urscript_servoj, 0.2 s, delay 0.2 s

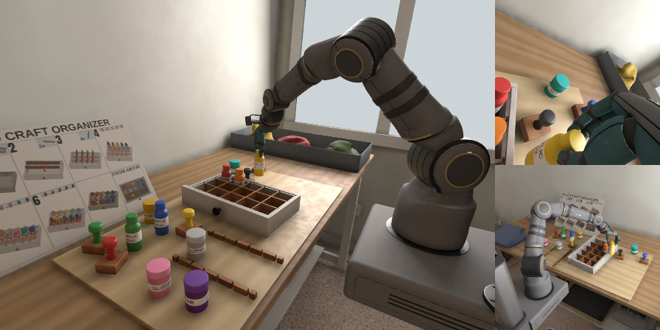R joints -29 39 -57 98 25 27 18, 551 -171 155, 0 0 -100, 67 -74 0, 18, tips 12 26 104, 18 56 105, 3 56 105. Torso joints 507. Base. Camera 121 638 421, 48 -82 -32, -86 -52 4
servoj([-0.5132, 0.6848, -0.9900, 1.7091, 0.4341, 0.4714, 0.3098])
rq_move(199)
set_thumb([0.012, 0.026, 0.104])
set_index([0.018, 0.056, 0.105])
set_middle([0.003, 0.056, 0.105])
set_torso([0.507])
set_base([0.000, 0.000, 0.0000])

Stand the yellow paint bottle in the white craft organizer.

servoj([-0.8103, 0.7241, -1.1423, 1.8196, 0.3943, 0.4976, 0.5258])
rq_move(246)
set_thumb([0.014, 0.042, 0.098])
set_index([0.017, 0.043, 0.101])
set_middle([0.004, 0.052, 0.103])
